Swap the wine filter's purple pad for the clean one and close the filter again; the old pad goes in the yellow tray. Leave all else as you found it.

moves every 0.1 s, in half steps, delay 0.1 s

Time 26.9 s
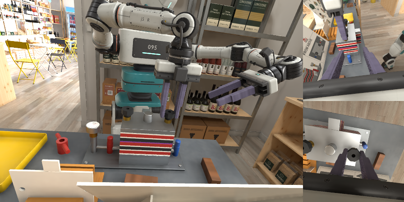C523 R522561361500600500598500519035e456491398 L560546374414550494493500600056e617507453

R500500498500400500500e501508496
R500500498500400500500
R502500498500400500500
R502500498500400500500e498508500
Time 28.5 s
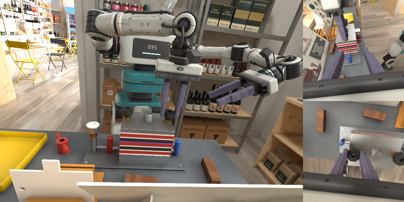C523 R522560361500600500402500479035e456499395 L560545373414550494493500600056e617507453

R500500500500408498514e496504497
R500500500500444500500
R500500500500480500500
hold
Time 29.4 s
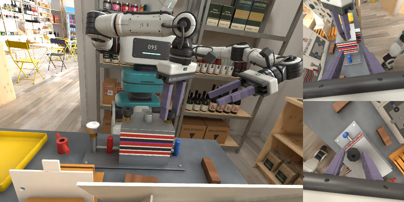C523 R522560361500600500428500431049e455500395 L560546374414550494493500600056e617507453

R500500500500592500500
R500500500500608500500e500492502
R500500500500608500500
R500500500500608500500e502492502
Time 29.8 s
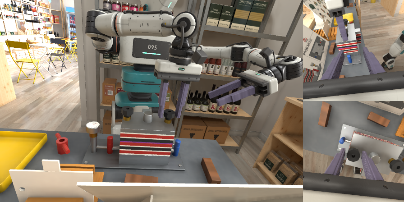C523 R522560361500600500400500490049e455499395 L560545373414550494493500600056e617507453

R500502500500608500500
R500500500500608500500e499488504
R500500500500608500500
R500500500500608500500
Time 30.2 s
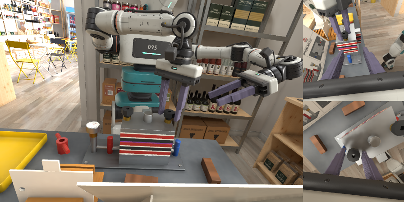C523 R522560361500600500426500567049e455498396 L560545373414550494493500600056e617507453

R500500500500610500500e501490504
R500500500500610500500
R500500502500608500500e501488504
R500500500500608500500
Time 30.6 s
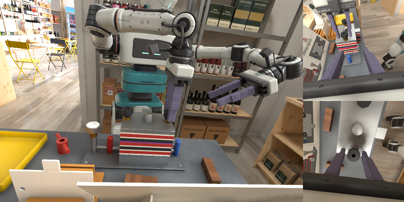C523 R522561361500600500501500600049e456496397 L561546374414550494493500600056e617507453

R500500500500608500500
R500500500500608500500e501490504
R500500500500608498500
R500500502500608498500e503484505
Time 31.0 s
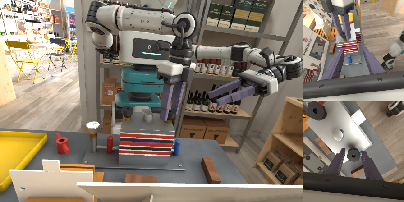C523 R522560361500600500575501566049e456493397 L561545373414550494493500600056e617507453

R500500500502608500500
R500498500500608500500
R498502500500608500500e501486506
R498500500500608498500
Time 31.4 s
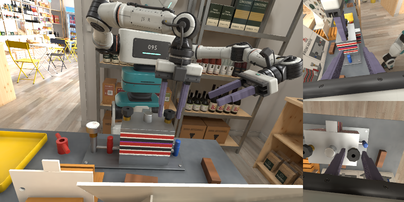C523 R522561361500600500598500479049e457490399 L561546373414550494493500600056e617507453

R500498500500608500500
R500502500500608500500e507486508
R502500500500608500500
R500498502500608500500e506484509
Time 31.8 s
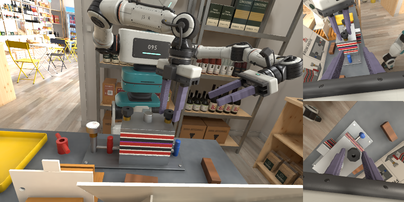C523 R522561361500600500559500419049e458488400 L561546373414550494493500600056e617507453

R500500500500602498460
R500500500500562498460
R500502500500518500460
hold
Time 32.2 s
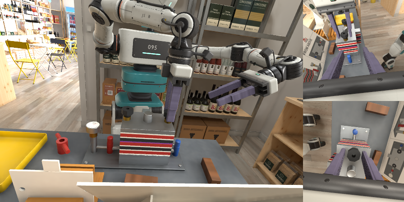C523 R522561361500600500504500400041e458485401 L560546374414550494493500600056e617507453

R500500500500492500464
R500500500500454500500e498502498
R500500500500412500500
R500500500500394500500
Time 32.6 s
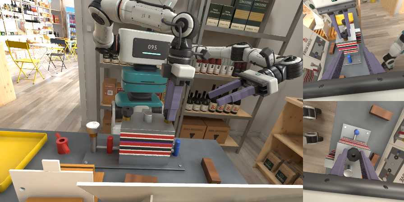C523 R522561361500600500528500404035e458486401 L560545373414550494493500600056e617507453

R500500502500392500500e495510495
R500500502500392500500
R500500502500392500500
R500500502500392500500e495512493
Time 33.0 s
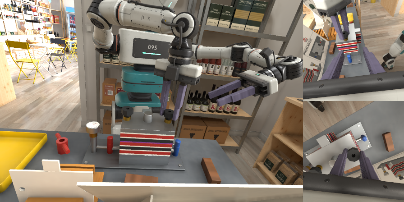C523 R522561361500600500590500456035e457489399 L561546373414550494493500600056e617507453

R500500502500392500500
R500500502500392500500
R498500502500392500500e497510495
R498500502500392500500
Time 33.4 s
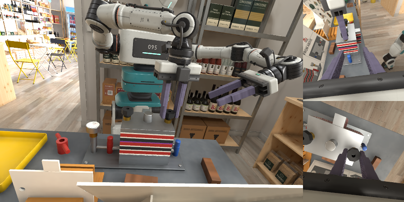C523 R522561361500600500588500547035e456492398 L561546373414550494493500600056e617507453

R498500502500392502500
R498500502500392502500e498508498
R498500502500392500500
R498500502500390500500
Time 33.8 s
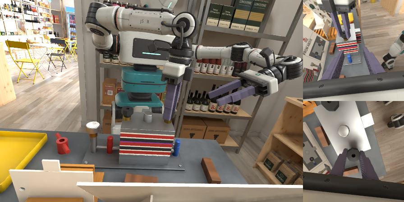C523 R522560361500600500525500597035e455495397 L561546373414550494493500600056e617507453

R498500502500390500500e498506498
R498500502500392500500
R498500500498392502500
R498500500498392500500e496504497
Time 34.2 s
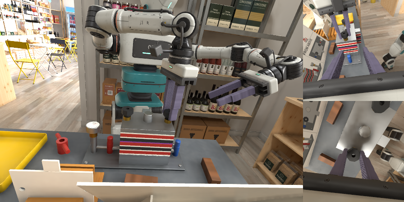C523 R522560361500600500453500588035e455496396 L561546373414550494493500600056e617507453

R498500500500392500500
R498500500500392500500
R498500500500392500500
R498500500500392500500e498504500
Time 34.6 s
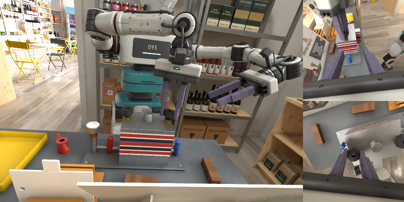C523 R522560361500600500403500525035e455499396 L561546374414550494493500600056e617507453

R498500500500392500500
R498500500500392500500
R498500500500400500513e496504499
R500500500500438500500
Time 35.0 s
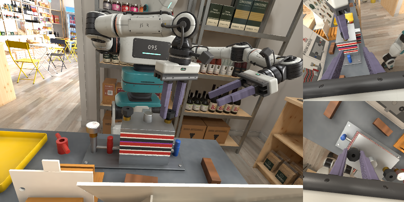C523 R522560361500600500416500446035e455500395 L561546373414550494493500600056e617507453

R500500500500478500500
hold
hold
R500500500
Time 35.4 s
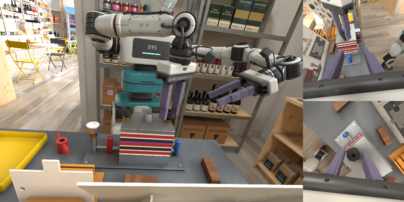C523 R522560361500600500428500431048e455500395 L560546373414550494493500600056e617507453

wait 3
R500500500500546500500
R500500500500592500500
R500500500500606500500e500490502
R500500500500608500500
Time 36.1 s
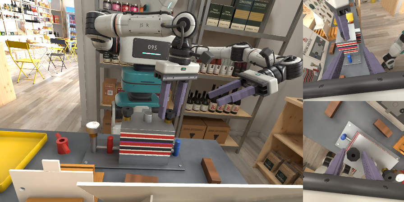C523 R522560361500600500405500470048e455500395 L560546373414550494493500600056e617507453

R500500500500608500500
R500500500500608500500e499490504
R500500500500610500500
R502500500500610500500
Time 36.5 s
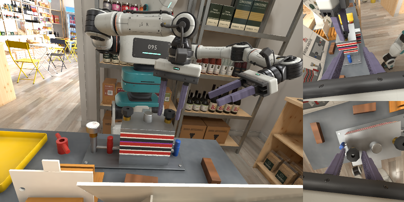C523 R521560361500600500409500541048e455498396 L560546373414550494493500600056e617507453

R500500500500608500500e499490504
R500500500500608500500
R500500500500608500500e501488504
R500500500500608500500
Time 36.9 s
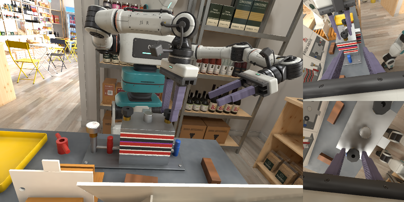C523 R522560361500600500480500598048e455496396 L560546374414550494493500600056e617507453

R500498500500608500500
R500500500502608500500e503488507
R500500500500608498500
R500500500500608500500
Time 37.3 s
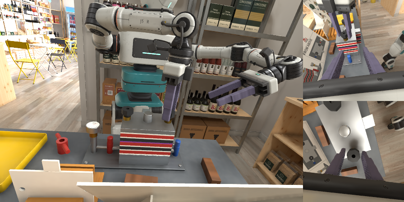C523 R521560361500600500559500580048e456493397 L560546373414550494493500600056e617507453

R500500500502608500500e505488507
R502500500500608500500
R500500500500608500500 L500500500
R498500502500608500500e501488506
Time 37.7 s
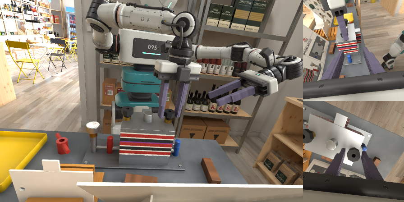C523 R522560361500600500599500510048e457491398 L561546374414550494493500600056e617507453

R500500500500610500500
R502500500500608500500e504484509
R500500500500608500500
R500498500500608498500
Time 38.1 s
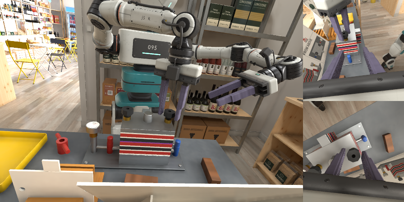C523 R522560361500600500581500441048e458489400 L560545373414550494493500600056e617507452

R500500500500608498500e504484509
R498500500500600500460
R500498500500562500460
R500500500500520500460
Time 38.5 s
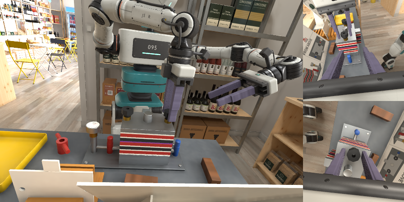C523 R521560361500600500512500401048e459485401 L560546373414550494493500600056e617507452

hold
R500500500500490500500
R500500500500452500490
R500500500500412500490e495510493
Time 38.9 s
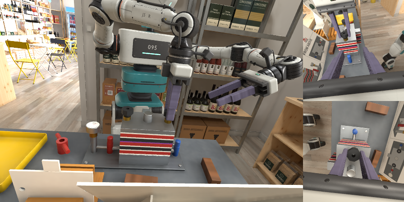C523 R521560361500600500511500401036e458486401 L560546373414550494493500600056e617507452

R500500500500396500490
R500500502500392500500
R500500502500392500500e495512493
R500500502500392500500
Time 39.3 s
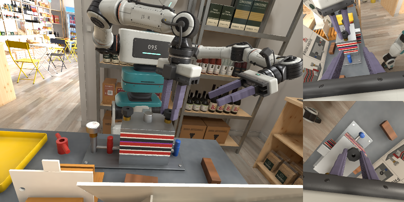C523 R522560361500600500572500431036e457489399 L560546373414550494493500600056e617507452

R500500502500392500500
R500500502500392500500e497510495
R500500502500392500500
R500500502500392500500
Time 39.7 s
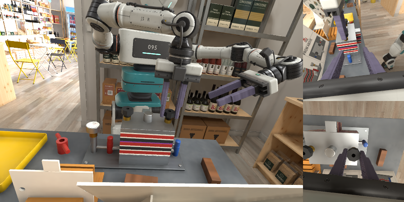C523 R522560361500600500600500507036e457491398 L560546373414550494493500600056e617507452

R498500502500392500500e497508495
R498500502500392500500
R498500502500392500500
R498500502500390500500e496508497
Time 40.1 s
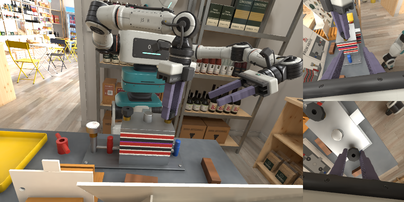C523 R522560361500600500562500578036e456494397 L561546373414550494493500600056e617507453

R498500502500390500500
R496500501500392500500
R496500501500392500500e496506497
R496500499500392500500
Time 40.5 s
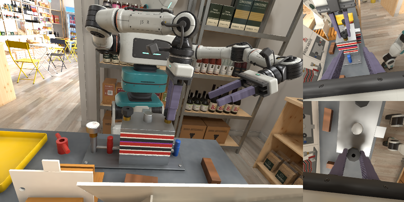C523 R522560361500600500483500599036e455496396 L561546373414550494493500600056e617507453

R496500499498392500500
R496500499498392500500e497508495
R498500500498392500500
R498500500498392500500e498504498
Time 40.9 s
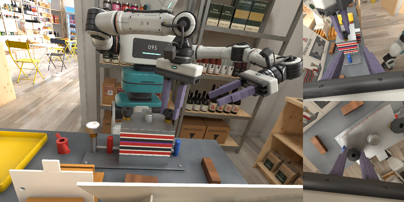C523 R522560361500600500415500553036e455498396 L561546373414550494493500600056e617507453

R498500498500392500500
R498500498500392500500
R498500498500392500500e496506499
R498500498500400500513
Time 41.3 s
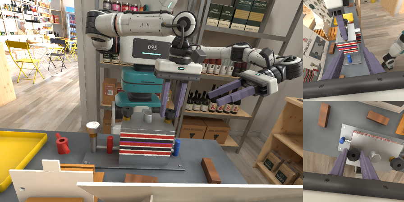C523 R522560361500600500404500473036e455500395 L560546374414550494493500600056e617507452

R500500498500438500500
R500500498500478500500
hold
hold
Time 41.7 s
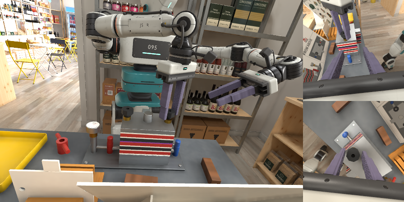C523 R521560361500600500428500431049e455501395 L560546373414550494493500600056e617507452

R500500502
hold
R500500500
hold
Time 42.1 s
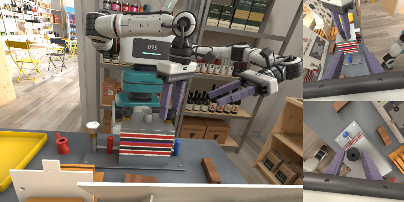C523 R521560361500600500428500431049e455501395 L560546373414550494493500600056e617507452

hold
R500500500500546500500e500492502
R500500500500592500500
R500500500500608500500
R500500500500608500500e497490504
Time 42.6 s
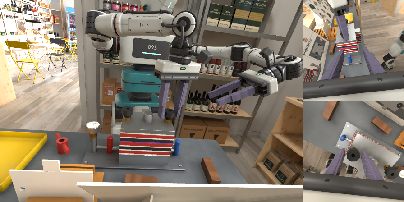C523 R522560361500600500402500480049e455500395 L560546373414550494493500600056e617507452

R500500500500608500500
R500500500500608500500
R500500500500608500500e499488504
R500500500500610500500
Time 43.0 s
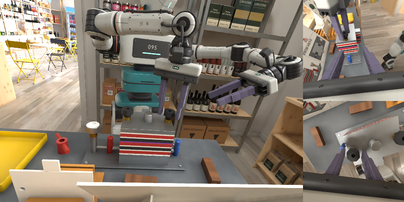C523 R522560361500600500414500550049e455499395 L560546373414550494493500600056e617507452

R500500500500610500500
R500500500500608500500e502492502
R500500500500608500500
R500500500500608500500e503488505
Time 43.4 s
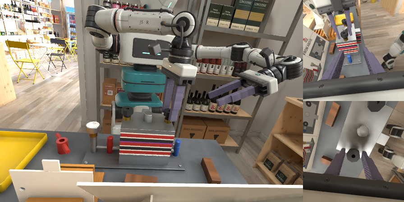C523 R522560361500600500490500600049e455496396 L560546373414550494493500600056e617507452

R500500500502608500500
R500498500500608500500
R500500500500608500500e501488504
R500500500500608500500
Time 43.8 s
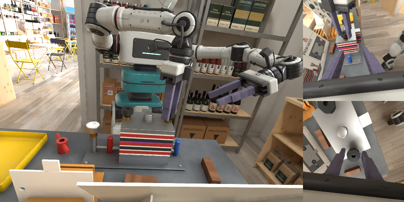C523 R522560361500600500559500581049e456494397 L560546373414550494493500600056e617507452

R500500502500608500500e503486505
R500500500500608498500
R500500500500608498500e501488504
R500500500502608500500
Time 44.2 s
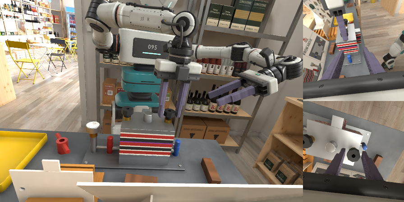C523 R522560361500600500600500510049e456491398 L560546373414550494493500600056e617507452

R500500500500608500500e507486508
R500500500500608500500
R500500500500608500500
R500500500500610500500e504484509
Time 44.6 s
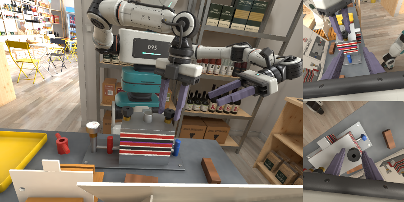C523 R521560361500600500574500433049e457489400 L560546374414550494493500600056e617507452

R500500500500608500500
R500498500500600500460
R500500500500562500460
R500500500500520498460
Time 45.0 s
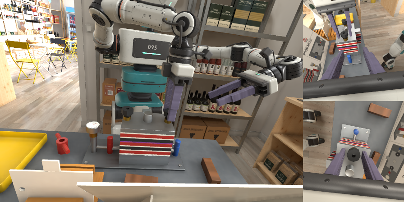C523 R521560361499600500507500400049e459486401 L560546373414550494493500600056e617507452

R500500500500500498460
R500500500500490500490e504496503
R500500500498452500490e500498500
R500500500498412500490
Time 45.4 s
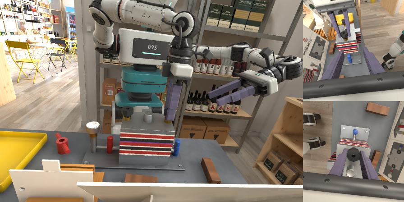C523 R522560361500600500519500402036e458486401 L560546373414550494493500600056e617507452

R500498500500396500500
R500498502500392500500e495512493
R500498502500392500500
R500498502500392500500
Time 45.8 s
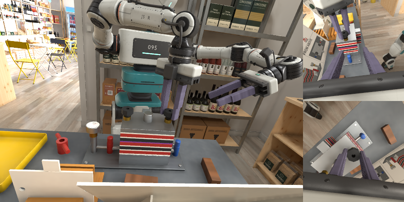C523 R522560361500600500579500439036e457488400 L561546373414550494493500600056e617507452

R500498502500392500500e495510495
R500498502500392500500
R500498502500392500500e495508497
R500498502500392500500
